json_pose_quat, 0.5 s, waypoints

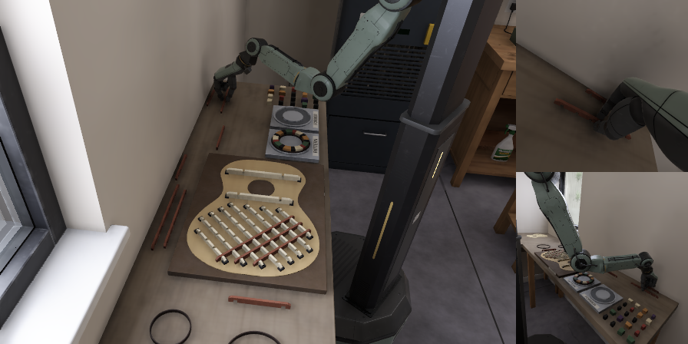R 703 77 20, 1 0 -100, 87 49 1, 0, tips 19 44 149, 22 67 151, 8 52 90, -14 48 80. Base. Camera -423 1206 865, 50 -61 -61, -75 -66 5
{"arm": {"position": [0.703, 0.077, 0.020], "rotation": [0.005, 0.507, 0.862, 0.002], "gripper": 0.000, "thumb": [0.019, 0.044, 0.149], "index": [0.022, 0.067, 0.151], "middle": [0.008, 0.052, 0.090], "ring": [-0.014, 0.048, 0.080]}, "base": [0.000, 0.000, 0.000]}

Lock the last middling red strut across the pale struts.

{"arm": {"position": [0.702, 0.076, 0.020], "rotation": [0.004, 0.507, 0.862, 0.000], "thumb": [0.020, 0.053, 0.146], "index": [0.023, 0.060, 0.148], "middle": [0.008, 0.052, 0.082], "ring": [-0.014, 0.048, 0.073]}}
